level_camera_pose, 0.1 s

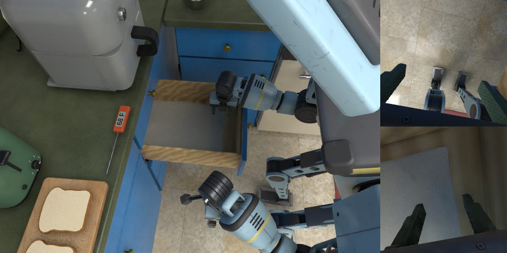R 95 994 634, -3 100 1, 99 3 -12, 58. L 36 884 197, 0 100 0, 12 0 99, 110. Camera 1569, -4 87 49, 100 5 0
R524748409497600501599503488058 L509721299500600500512500599110

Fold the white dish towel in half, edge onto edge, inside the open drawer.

R524749409
